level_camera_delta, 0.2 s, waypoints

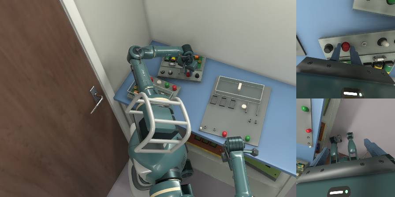R 165 1375 503, 0 100 0, 15 0 -99, 110. L 13 1579 1172, 0 100 0, -82 0 57, 29. Base. Camera 2477, -13 84 53, 99 15 0

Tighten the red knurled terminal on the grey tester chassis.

L500500500500403500500 B500500500
